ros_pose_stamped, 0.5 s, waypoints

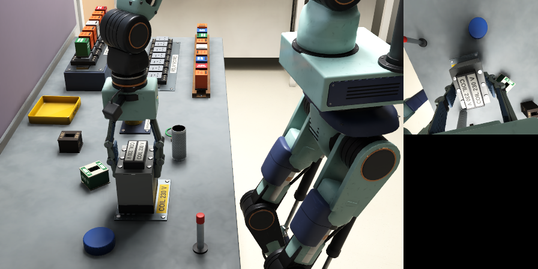R 486 181 875, -1 0 -100, 98 -20 -1, 69. Base. Camera 527 1031 1451, -17 -84 -51, -98 20 0
pose: {position: {x: 0.4861, y: 0.1812, z: 0.8754}, orientation: {x: -0.776, y: -0.631, z: 0.003, w: 0.001}}
gripper: {position: 0.0688}
base: {forward: 0.0000, left: 0.0000, turn_left: 0.000}

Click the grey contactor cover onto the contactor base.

pose: {position: {x: 0.4867, y: 0.1804, z: 0.8777}, orientation: {x: -0.776, y: -0.631, z: 0.003, w: 0.001}}
gripper: {position: 0.0940}
